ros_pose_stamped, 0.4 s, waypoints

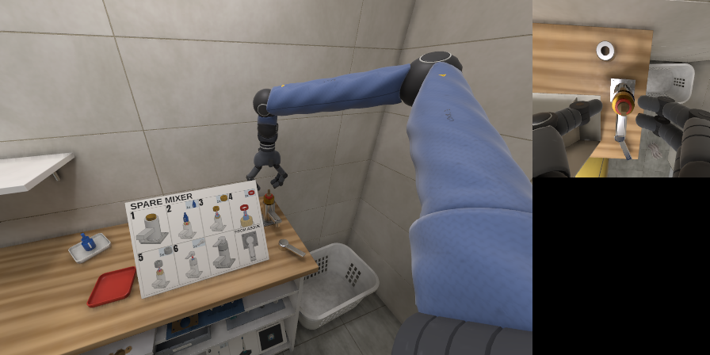R 766 -402 176, 5 -1 -100, -18 -98 0, 52, tips 0 -41 168, 15 33 161, -15 34 161. Base. Camera 136 -51 614, 77 -43 -48, -49 -87 0
pose: {position: {x: 0.7661, y: -0.4022, z: 0.1761}, orientation: {x: 0.996, y: -0.089, z: 0.023, w: 0.001}}
gripper: {position: 0.0520}
thumb: {thumb_x: 0.0000, thumb_y: -0.0412, thumb_z: 0.1680}
index: {index_x: 0.0152, index_y: 0.0332, index_z: 0.1606}
middle: {middle_x: -0.0152, middle_y: 0.0335, middle_z: 0.1606}
base: {forward: 0.0000, left: 0.0000, turn_left: 0.000}

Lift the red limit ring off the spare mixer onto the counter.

pose: {position: {x: 0.7508, y: -0.4068, z: 0.1655}, orientation: {x: 0.996, y: -0.089, z: 0.006, w: 0.000}}
gripper: {position: 0.0477}
thumb: {thumb_x: 0.0000, thumb_y: -0.0361, thumb_z: 0.1602}
index: {index_x: 0.0152, index_y: 0.0324, index_z: 0.1602}
middle: {middle_x: -0.0152, middle_y: 0.0329, middle_z: 0.1596}
base: {forward: 0.0000, left: -0.0002, turn_left: 0.000}
